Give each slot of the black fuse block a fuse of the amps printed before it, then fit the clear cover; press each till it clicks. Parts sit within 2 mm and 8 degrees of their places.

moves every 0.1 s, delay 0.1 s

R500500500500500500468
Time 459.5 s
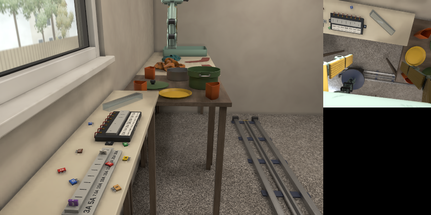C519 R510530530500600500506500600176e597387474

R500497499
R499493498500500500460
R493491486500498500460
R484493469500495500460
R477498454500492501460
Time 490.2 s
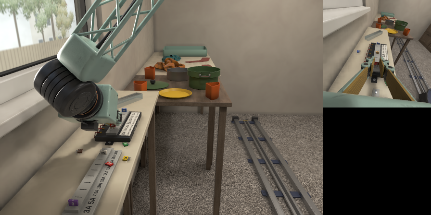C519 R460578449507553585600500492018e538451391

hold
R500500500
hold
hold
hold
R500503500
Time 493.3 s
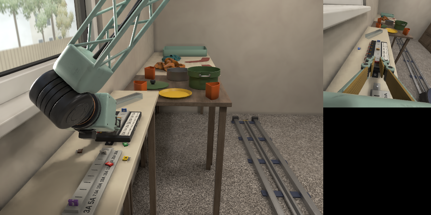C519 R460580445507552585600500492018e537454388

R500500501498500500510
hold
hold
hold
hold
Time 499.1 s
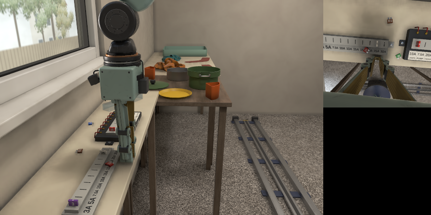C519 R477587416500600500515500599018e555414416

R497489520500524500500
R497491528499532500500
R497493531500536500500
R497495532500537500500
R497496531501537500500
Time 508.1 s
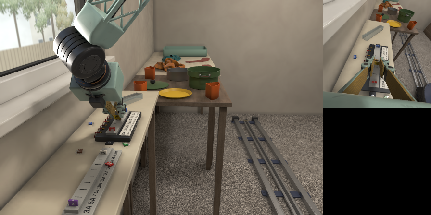C519 R461577464506565576600500492018e540440405

hold
R500501501
hold
hold
R500502500
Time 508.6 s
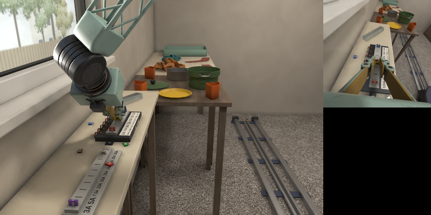C519 R461577464506564576600500492018e540441405

R500504500
R500505500
R500505500
R500503499
R500501498
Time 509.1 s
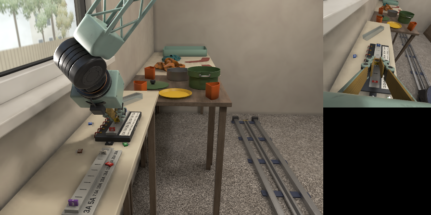C519 R461579464506564577600500492018e540442405

R500500496
R500499495
R500499494
R500499493
R499500493
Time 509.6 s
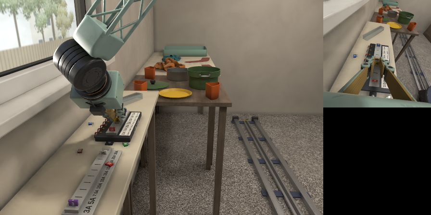C519 R461579463506563577600500492019e540442404

R499501493
hold
hold
hold
hold
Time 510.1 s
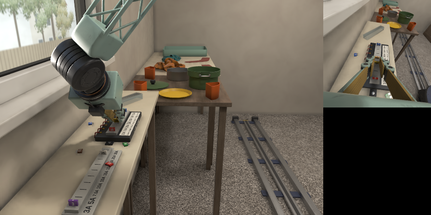C519 R461579461506564577600500492018e540442403

R500502499499500500490
hold
R501503499
R501504499
R500506499
R500508499
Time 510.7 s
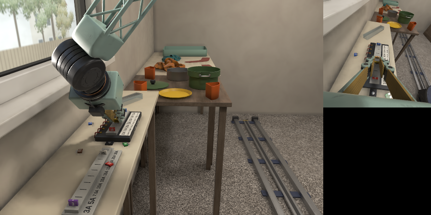C519 R461579461506564577600500493018e540442403

R500509499
R501509499
R501508500
hold
R500504500
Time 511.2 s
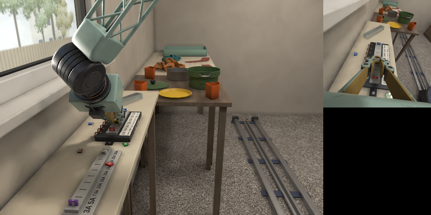C519 R461580461506563577600500493018e539444403

R500501500498500500510
R501500500
hold
R500500500
hold
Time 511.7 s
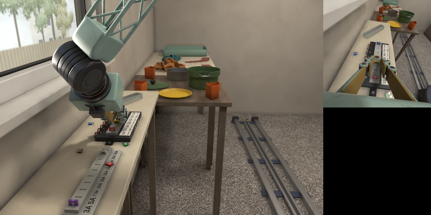C519 R461580461506564576600500493028e540442403

hold
hold
R500496500
R499491499497500500500
R495487495487500502500
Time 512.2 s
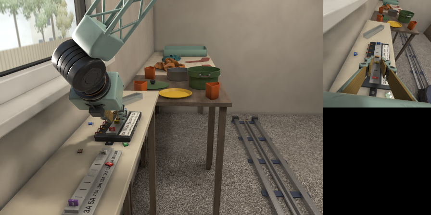C519 R461579461506565576600500493028e540441404

R491486491476501503500
R488488488470502504500
R485494485468503504500
R484499483468507505500
R483500482468513507500
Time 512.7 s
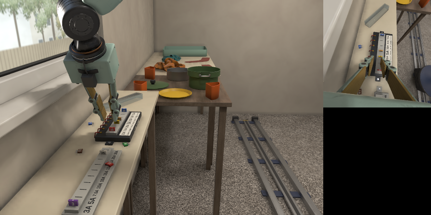C519 R455574454505592538599500487028e547428419

R482502481470519509500
R483502480473524510500
R484503477476528511500
R485504477481532511500
R486504476486535510500
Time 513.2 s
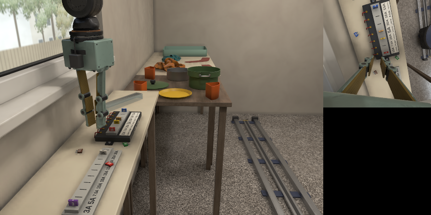C519 R447576443496600497583501445028e548427433

R487504475491537508500
R488504476494537506500
R489505478497535504500
R491506481499532502500
R491508483500528501500
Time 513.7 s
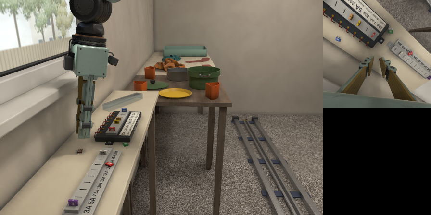C519 R441578431484599494533500406028e549424428

R493510486500523501500
R495511492500515501500
R498507496
R500504500
hold
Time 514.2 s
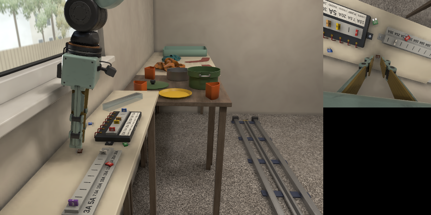C519 R439583427483598498510500401028e547427423

hold
hold
R500506499500499500500
R500511499500498500500
R500513499
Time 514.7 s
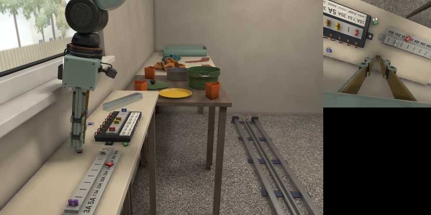C519 R440585427482598498512500401028e547428423

R501509500
R501506500
R500504500
R500503500500500500497
R500503500500500500490
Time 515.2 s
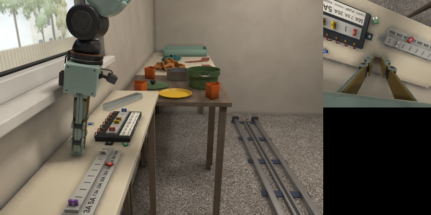C519 R440587427483598498512500401028e546429423

hold
R500502499500500500492
hold
hold
R500502500500500500504
hold
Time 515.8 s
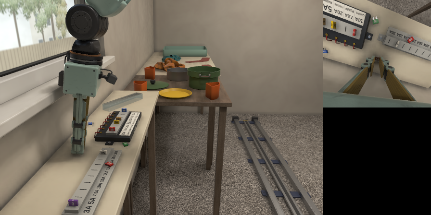C519 R440587427483598498512500401018e546430423

hold
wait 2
R500498500
R501492500500499500500
R505480503500494500500
R510472507500488500500
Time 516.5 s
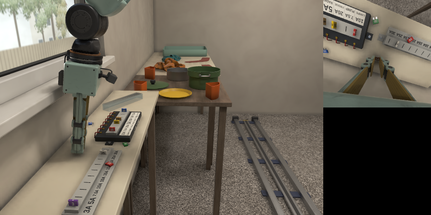C519 R440585427483598498514500401018e547427424

R518476513499480500500
R523486517499474499500
R526494520499471499500
R527495520500470498500
R526496520500469499500
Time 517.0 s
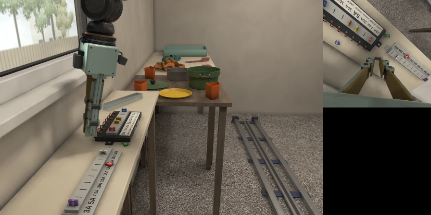C519 R451576435484598491554501416018e555417433

R527496520500468498500
R528497521500467498500
R528498520500466499500
R527499520500466499500
R527501519500467498500
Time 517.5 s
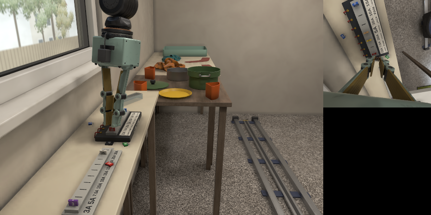C519 R464575446491598484592502461018e559413443

R521509515500474498500
R513521509500485499500
R505523504501493499500
R502516501
R500506500
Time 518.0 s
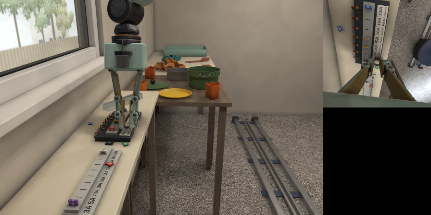C519 R472582452499598482600500493018e556418447

R500504500
hold
R500502500500500500510
R500502500500500500509
hold
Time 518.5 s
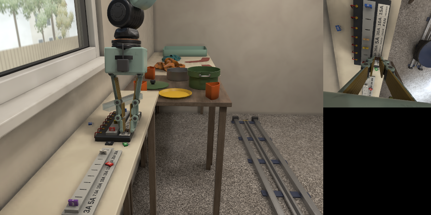C519 R472583452498599483600500493021e556418447

hold
hold
hold
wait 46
R500497500
R501492502502500499500
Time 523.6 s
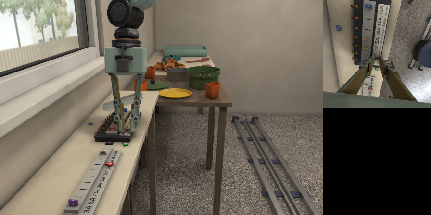C519 R472583452498599483600500493027e556418447

R501488507508500499500
R501489510513500498500
R501494508512500498500
R500498506509500499500
hold
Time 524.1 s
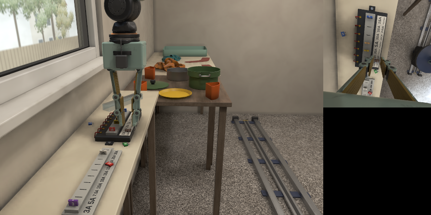C519 R472579456500600498600500493028e558414441

hold
hold
hold
hold
R500506499
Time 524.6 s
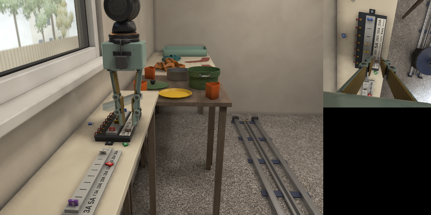C519 R472578456500600500600500493028e558414440

R500512499
R500513499
R500509500
R500506500
hold
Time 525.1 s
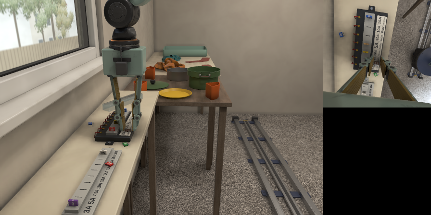C519 R472583456500600500600500493028e556417440

R500502500
R500502500500500500484
hold
hold
hold
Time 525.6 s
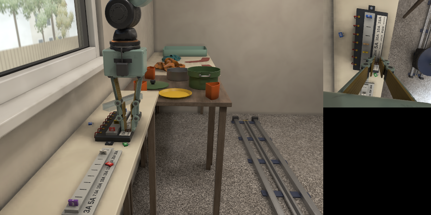C519 R472583456499600500600501493018e556416440

hold
hold
R500502500500500500504
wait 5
R499497500
R499492500502500499500
R496483500510500498500
R492478501519500497500
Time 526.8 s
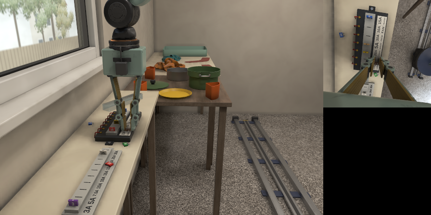C519 R472581456500600502600500493018e557415438

R489480501527500497500
R487488501530500497500
R486493501531500497500
R484495502533500496500
R484497502536500496500
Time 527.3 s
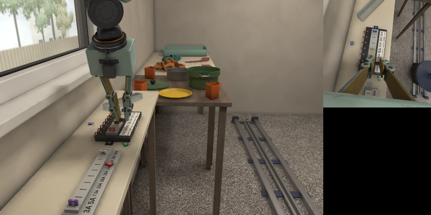C519 R466574456504590544600499492018e550422416

R485503501533500497500
R489510500526499498500
R494511501516499499500
R498508501
R500504500
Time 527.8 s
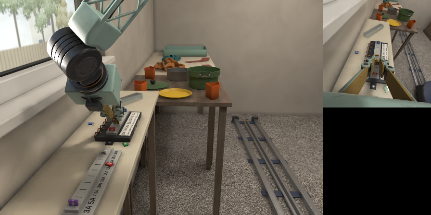C519 R460577457507565576600499492018e540441401

hold
hold
hold
hold
R500503500
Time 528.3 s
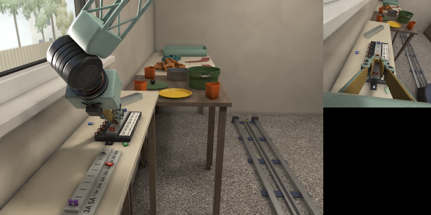C519 R460577457506564576600500492018e540441401

R500505501
R500506501
R501504500
R500502499
R500501498
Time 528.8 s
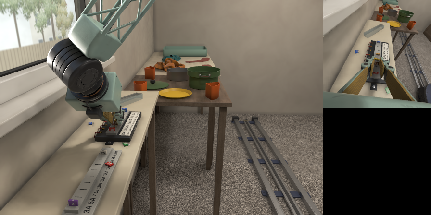C519 R461579457506564576600500492019e540443401

R500500496
R500500495
R499499493
R499500492
R499500492
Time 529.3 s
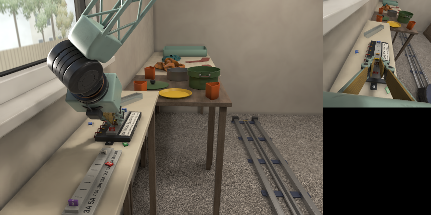C519 R460579456506564577600500492019e540443400

R499502493
hold
hold
hold
hold
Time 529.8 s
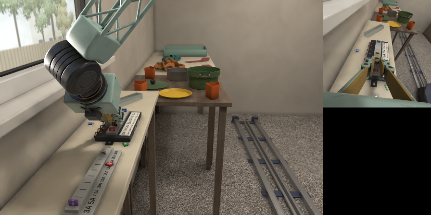C519 R460579454506564577600500492019e540443399

R500502499499500500490
hold
R499503499
R499505499
R499507499
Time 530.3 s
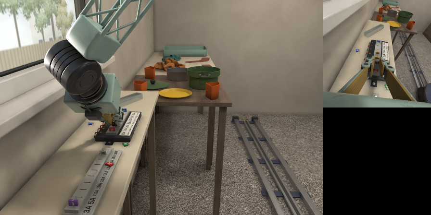C519 R460579454506564577600500492018e540443399

R500509499
R500510499
R500511499
hold
hold
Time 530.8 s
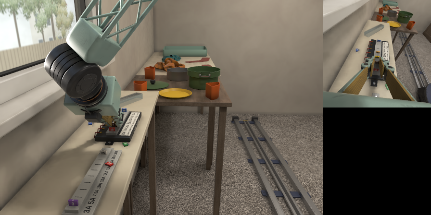C519 R460580454506563578600500492018e539445398

R500504500
R500501500498500500510
hold
R500500500
hold
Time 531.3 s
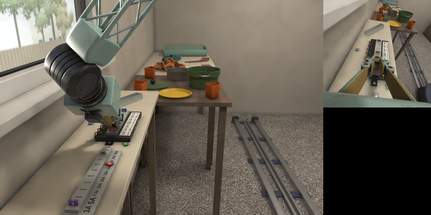C519 R460580454506564577600500492025e539444398

hold
hold
R500496500499499501496
R500491500499497501500
R503487498495489500500
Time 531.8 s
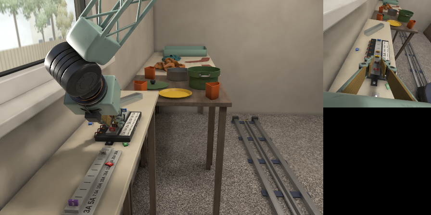C519 R460579454505565576600500493028e541441399

R505489494491479499500
R508489493488471499500
R509494491485466497500
R510498491483463494500
R509498490483462492500
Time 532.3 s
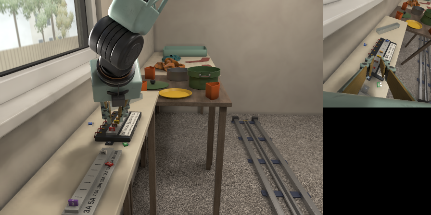C519 R464575451476576560592499539024e556413407

R506500491486468492500
R504500495490478494500
R502502496492485495500
R502501497494487495500
R501501498495488495500
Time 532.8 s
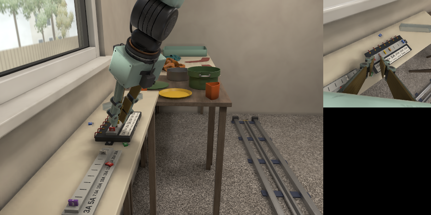C519 R466575447464588532565499576024e564403419

R501502497495488495500
R502502497496488496500
R502501498497488496500
R501501497497489496500
R501501497497489496500
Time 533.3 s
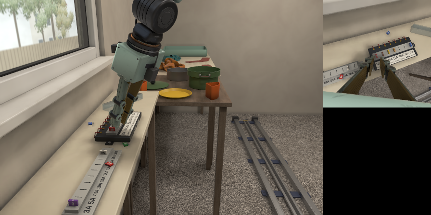C519 R467575446466592519547499588024e565402425

R501501497497489496500
R501501497497489496500
R501501496498489496500
R502501496498489496500
R501502495498486494500
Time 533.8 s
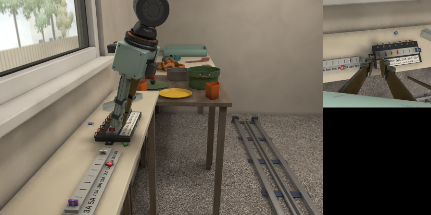C519 R468575444470595510529499596024e565402428

R501502494498483493500
R502502493498481492500
R502502493498480492500
R502505491499475490500
R503507487501468487500
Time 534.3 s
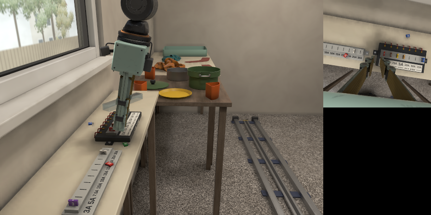C519 R469576441482598500497499600024e562406431

R503509487502468487500
R502513489503474489500
R502512494502484493500
R501510497
R501505500
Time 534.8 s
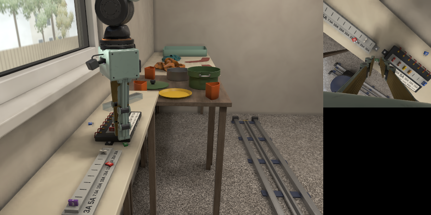C519 R470582436500600500454500589024e555416428

hold
hold
hold
R500500500500500500476
hold
hold
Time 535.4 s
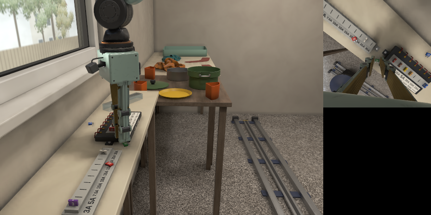C519 R470582436500600500454500589024e555416428

hold
hold
hold
R500503500
R499509501
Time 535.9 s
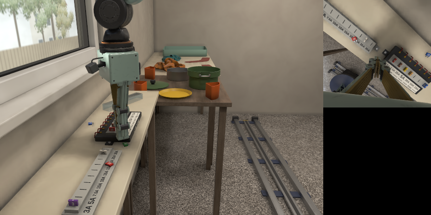C519 R470582436500600500454500589000e554416428

R499513501
R499512501
R500507500
R500504500
R501502499500499501500
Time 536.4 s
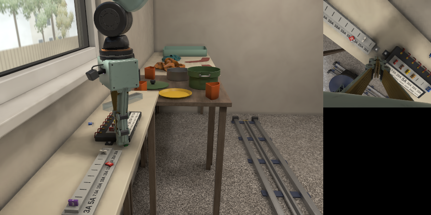C519 R470587436500600500454500589000e552419428

R502502498500496500500
R504502497500492500500
R506502496500487500500
R509502495500483500500
R509503495500482500500
